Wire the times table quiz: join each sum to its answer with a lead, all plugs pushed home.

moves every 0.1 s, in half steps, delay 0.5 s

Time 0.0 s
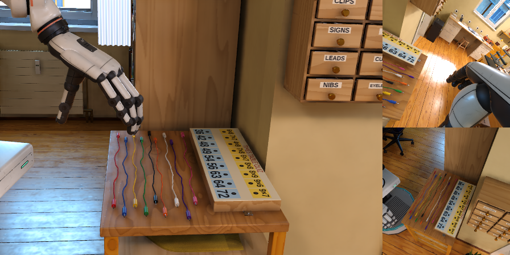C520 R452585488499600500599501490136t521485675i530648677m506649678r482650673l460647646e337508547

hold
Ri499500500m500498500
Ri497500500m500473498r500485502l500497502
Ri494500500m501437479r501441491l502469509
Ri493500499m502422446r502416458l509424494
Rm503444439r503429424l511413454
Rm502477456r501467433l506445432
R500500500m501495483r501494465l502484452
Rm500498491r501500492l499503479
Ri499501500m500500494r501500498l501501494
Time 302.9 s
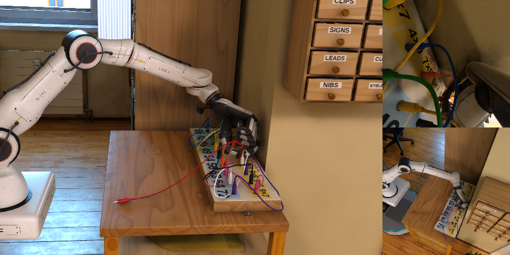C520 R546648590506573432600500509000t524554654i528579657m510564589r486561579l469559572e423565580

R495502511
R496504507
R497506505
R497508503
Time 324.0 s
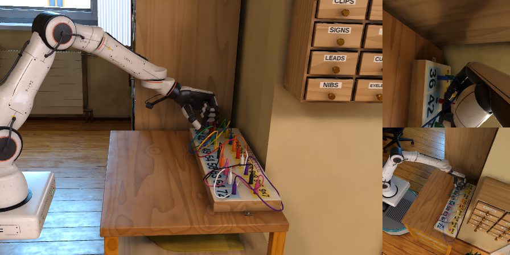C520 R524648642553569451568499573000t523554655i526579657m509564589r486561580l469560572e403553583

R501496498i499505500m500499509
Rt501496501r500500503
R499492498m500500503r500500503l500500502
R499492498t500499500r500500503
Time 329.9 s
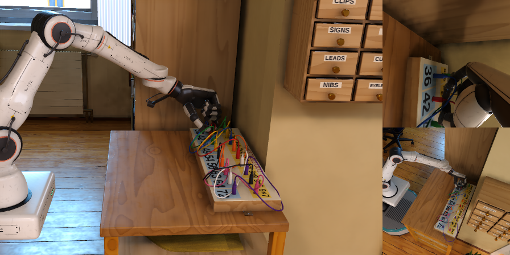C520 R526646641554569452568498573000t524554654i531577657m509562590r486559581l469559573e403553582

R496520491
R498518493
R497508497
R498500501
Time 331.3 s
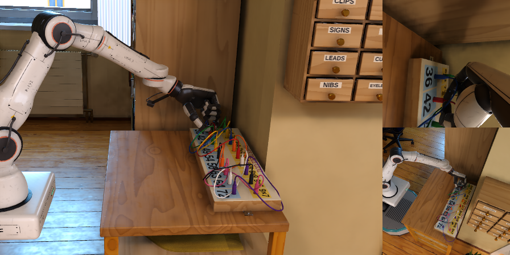C520 R525646641553570451568499573000t522554654i526576657m509564589r485560580l469559573e403553582

R474448522502502501500t500499500i499501500m500500503r500500503l500500502
R469430525503506503500t500498500i499501500l501500502
R468414521508514508500t500493500i499507500m500499502l501500503
R465414509513524514500t500488501i499512500
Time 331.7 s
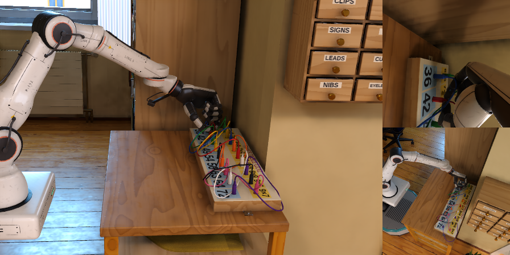C520 R525646641552570452569499573000t524552654i526580656m509562598r486558587l470556579e403553582

R453426492520532518500t500490500i499510500m499499502l500500502
R439452474526538519500
R438470461530544518500m500500501
R443482456530546518500
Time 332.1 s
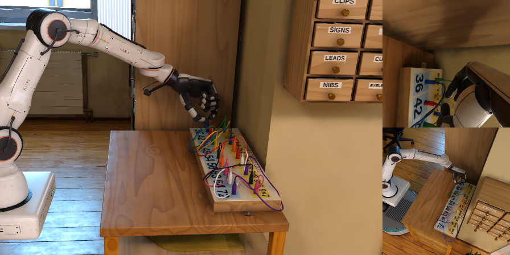C520 R520635646551571452570498572005t524548655i525586657m509563603r486557594l469556582e399551582

R448490453533548517500
R450494454536550513500
R450498452539550510500
R453502449538550506500
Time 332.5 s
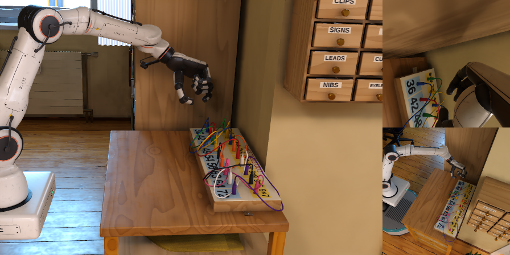C520 R509621645532583454584498554021t524537655i524597657m508562605r486557594l469556584e394548578

R454504445537550501500
R452508444537548499500
R452512440536548495500
R449516435535548493500
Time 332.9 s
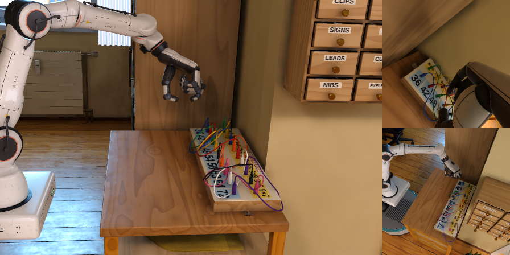C520 R496620637508595471598498522022t524536654i524597657m509562606r486557594l469556584e388544571

R445520432532544490500
R442522429526538488500
R441522431519532490500
R441522433517526492500
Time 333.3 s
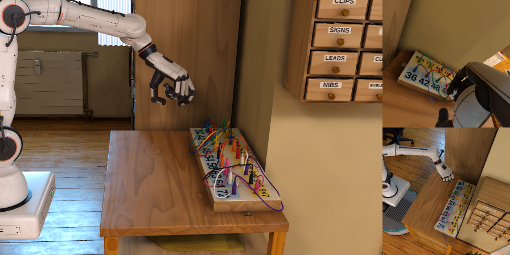C520 R486621627501600499599498485022t524536654i524597657m509562606r486557594l469556584e377540559

R454518447510518494500
R467512460505510497500
R484506481500504500500
hold
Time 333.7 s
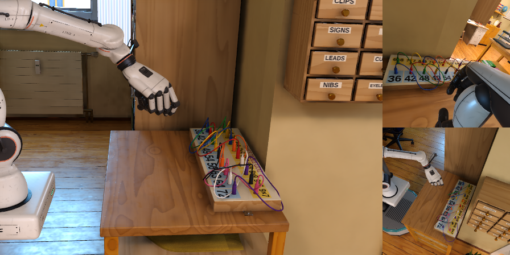C520 R475625614513597523588499453022t524536654i524597657m509562606r486557594l469556584e361539544

hold
hold
hold
R501500498
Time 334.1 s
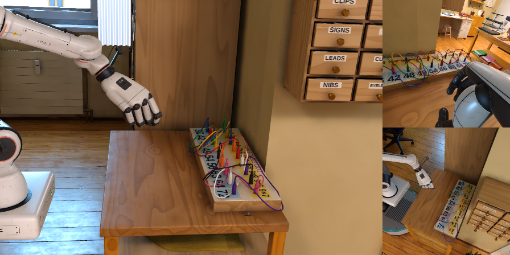C520 R465629603522593530580500440022t524536654i524597657m509562606r486557594l469556584e348542533

hold
hold
hold
hold
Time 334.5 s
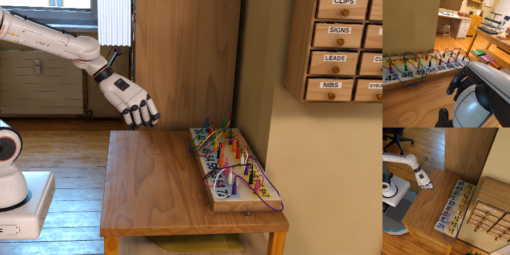C520 R465629602522593529580500440022t524536654i524597657m509562606r486557594l469556584e348542533

hold
hold
hold
hold
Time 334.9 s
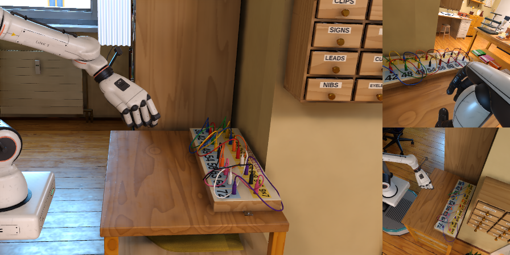C520 R465629602522593529580500440022t524536654i524597657m509562606r486557594l469556584e348542533

hold
hold
hold
hold
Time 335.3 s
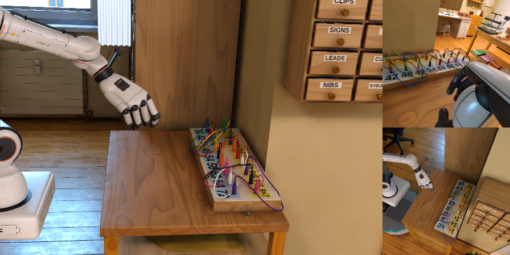C520 R465629602522593529580500440022t524536654i524597657m509562606r486557594l469556584e348542533

done
